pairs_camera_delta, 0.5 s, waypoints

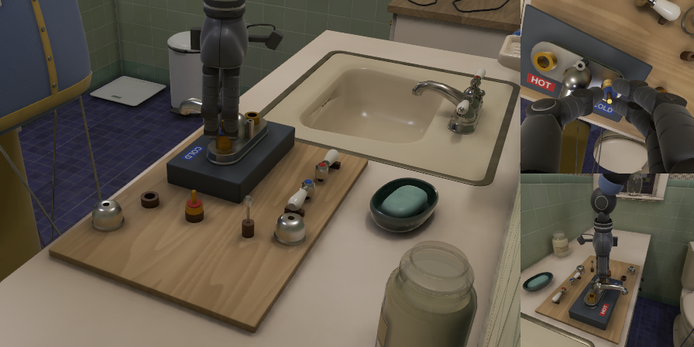R -57 -79 960, -3 85 52, -8 52 -85, 9, tips 0 -16 175, 15 15 177, -15 16 177. Camera 543, 3 -86 -52

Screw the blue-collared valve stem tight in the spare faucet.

position x=+2 y=+5 z=+2 rotation rx=-1.4 ry=+43.3 rz=+26.3 grip=-3 thumb thumb_x=+0 thumb_y=+2 thumb_z=+0 index index_x=+0 index_y=-2 index_z=-1 middle middle_x=+0 middle_y=-3 middle_z=+0
